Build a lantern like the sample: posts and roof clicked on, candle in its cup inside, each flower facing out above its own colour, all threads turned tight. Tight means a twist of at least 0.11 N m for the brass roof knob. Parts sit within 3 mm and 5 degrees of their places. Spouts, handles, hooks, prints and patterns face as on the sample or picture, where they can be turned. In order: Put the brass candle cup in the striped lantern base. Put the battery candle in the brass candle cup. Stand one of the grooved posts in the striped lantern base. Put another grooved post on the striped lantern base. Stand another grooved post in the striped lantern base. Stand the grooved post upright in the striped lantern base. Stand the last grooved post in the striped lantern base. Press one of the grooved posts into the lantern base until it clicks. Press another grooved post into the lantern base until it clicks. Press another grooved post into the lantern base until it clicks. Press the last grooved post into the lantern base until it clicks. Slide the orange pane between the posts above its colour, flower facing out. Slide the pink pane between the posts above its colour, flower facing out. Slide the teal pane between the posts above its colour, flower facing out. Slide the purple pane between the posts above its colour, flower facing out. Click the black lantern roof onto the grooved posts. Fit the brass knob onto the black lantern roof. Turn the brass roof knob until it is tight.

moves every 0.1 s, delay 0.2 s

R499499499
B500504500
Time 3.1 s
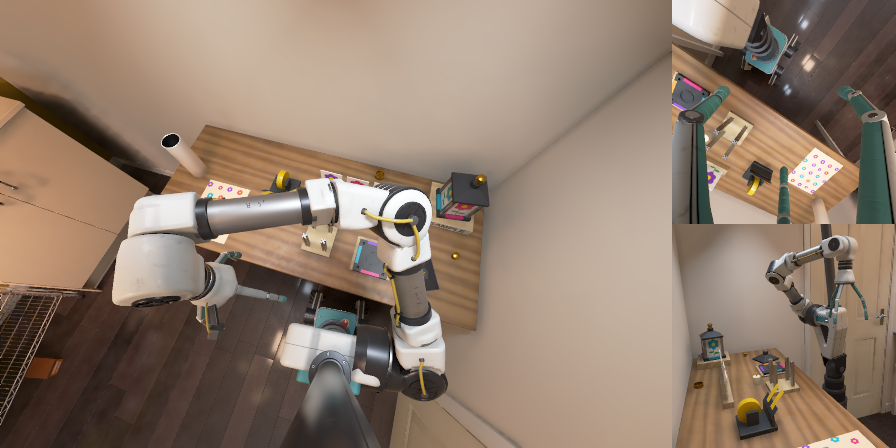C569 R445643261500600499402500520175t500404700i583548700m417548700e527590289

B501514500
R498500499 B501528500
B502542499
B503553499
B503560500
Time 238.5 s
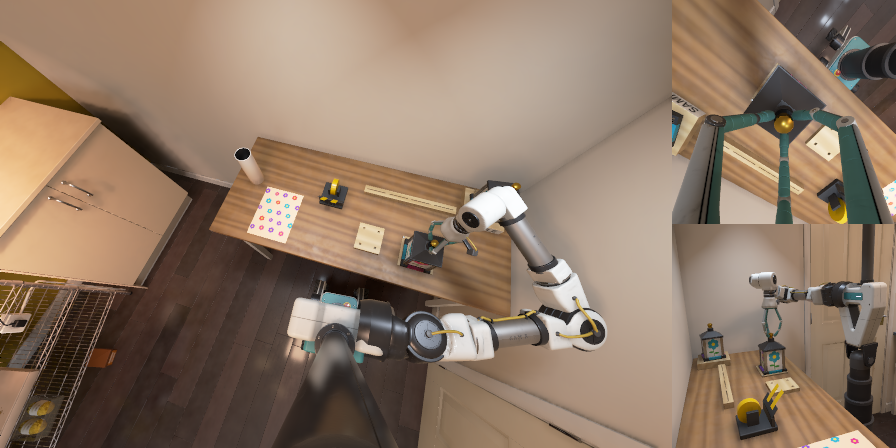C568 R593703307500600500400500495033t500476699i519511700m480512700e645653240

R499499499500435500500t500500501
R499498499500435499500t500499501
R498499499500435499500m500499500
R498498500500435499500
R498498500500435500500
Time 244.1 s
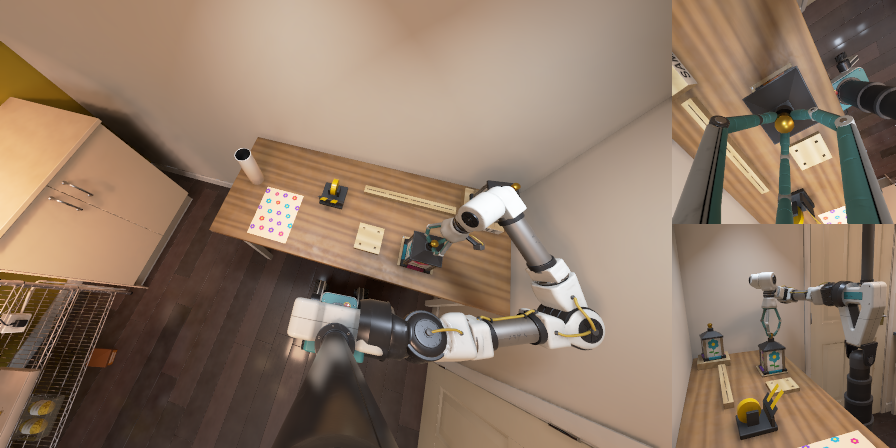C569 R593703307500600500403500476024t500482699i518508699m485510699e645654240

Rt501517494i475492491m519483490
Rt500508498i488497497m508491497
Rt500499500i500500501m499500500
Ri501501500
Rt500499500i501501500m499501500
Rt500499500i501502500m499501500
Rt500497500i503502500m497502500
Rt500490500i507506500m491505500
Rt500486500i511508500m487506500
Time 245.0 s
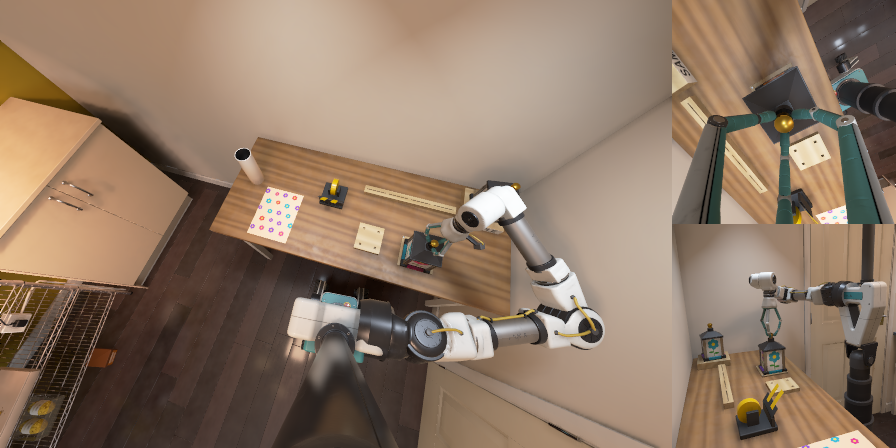C568 R593703307500600500403500476030t500478699i520510700m483512700e645654240

Rt500489500i508506500
hold
Ri501501500
R499498499
R499492499
R499482499
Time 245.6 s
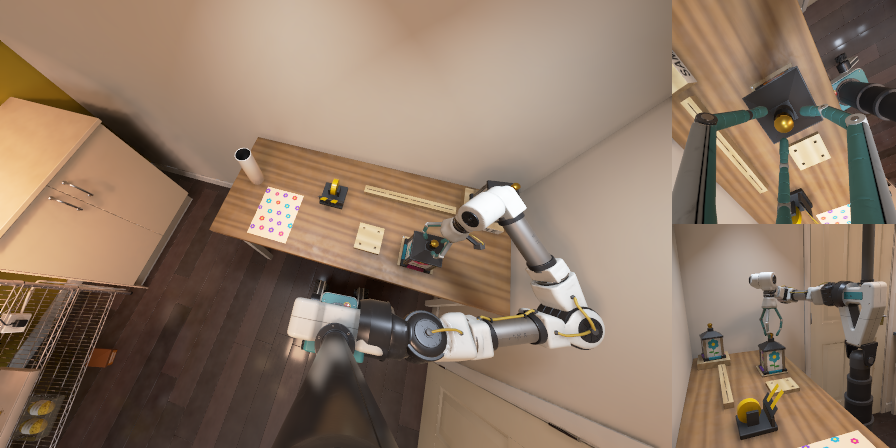C568 R593703308500600500403500476057t500465699i530517700m470518700e645654240

R500469497
R503458494
R509456489
R514460483
R514472483
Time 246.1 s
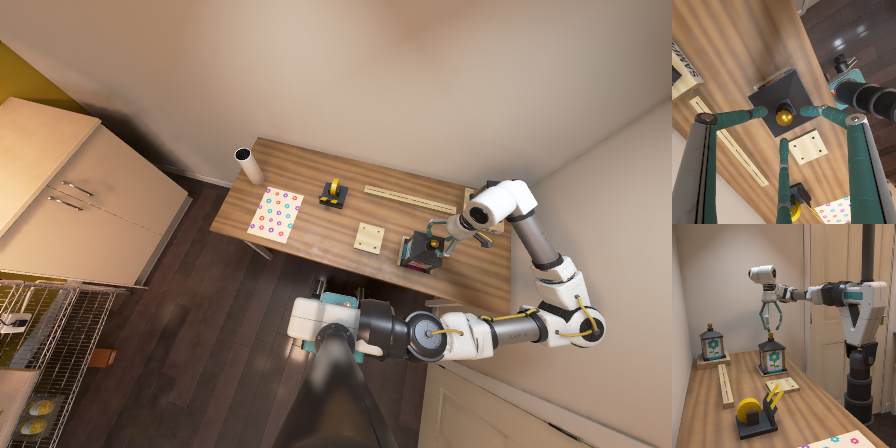C568 R595691306500600500403500476057t500465699i530517700m470518700e645652242

hold
R502493495
hold
hold
hold
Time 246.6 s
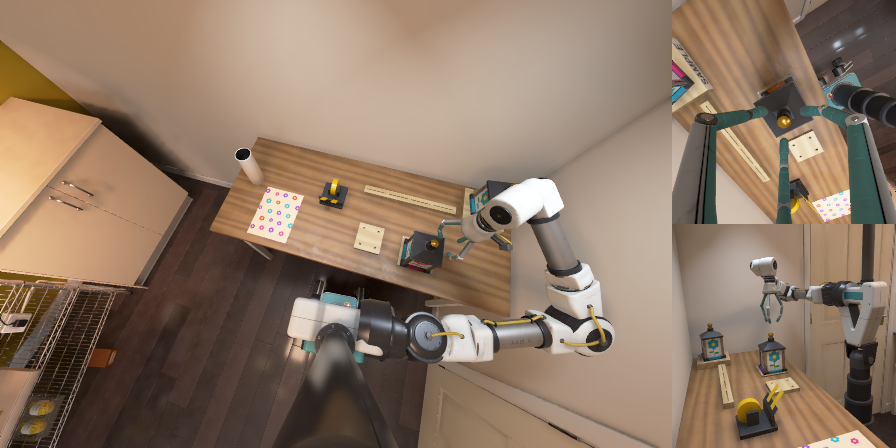C568 R598685302500600500403500476057t500465699i530517700m470518700e645650238

hold
hold
hold
hold
hold
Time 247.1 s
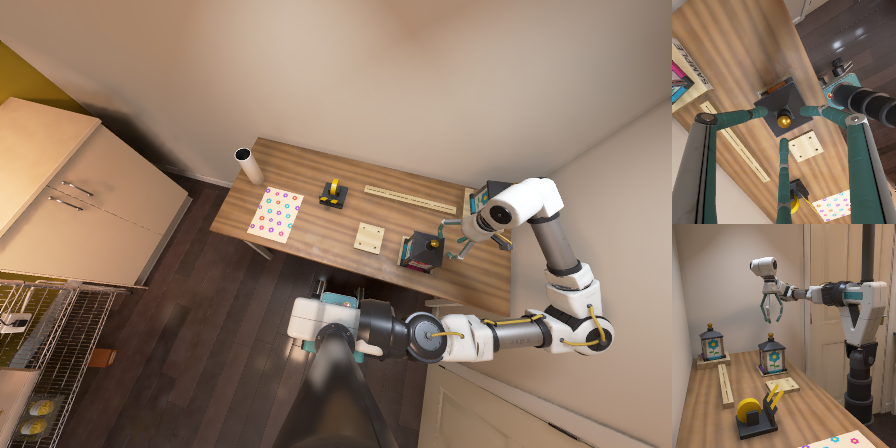C568 R598685302500600500403500476057t500465699i530517700m470518700e645650238

hold
hold
hold
hold
hold
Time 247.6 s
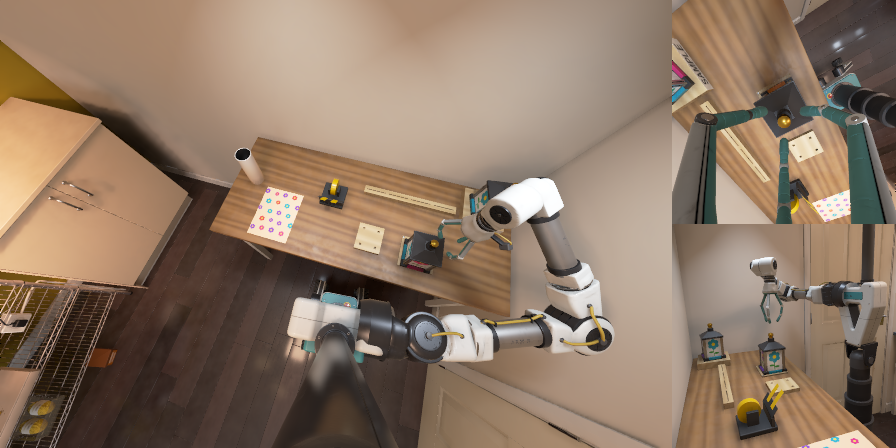C568 R598685302500600500403500476057t500465699i530517700m470518700e645650238

done
